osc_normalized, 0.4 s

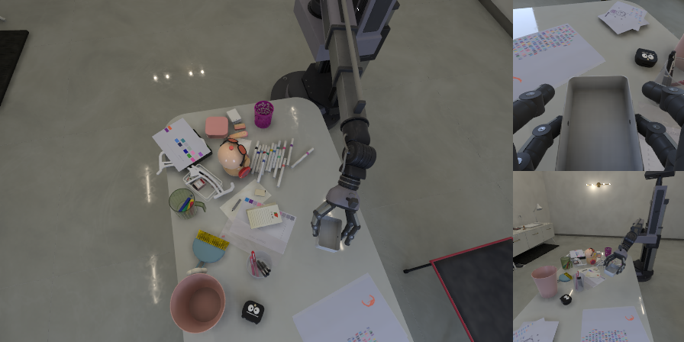R 360 964 171, 43 70 -57, 89 -43 16, 82, tips 18 -49 147, 18 49 147, -18 40 148, -18 -40 148. Camera 658 1118 1009, -14 -43 -89, -97 22 4

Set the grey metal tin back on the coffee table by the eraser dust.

[-0.192, 0.231, -0.007, 0.105, 0.186, -0.126, -0.30, 0.000, 0.000, 0.000, 0.000, 0.000, 0.000, 0.000, 0.000, 0.000, 0.000, 0.000, 0.000]
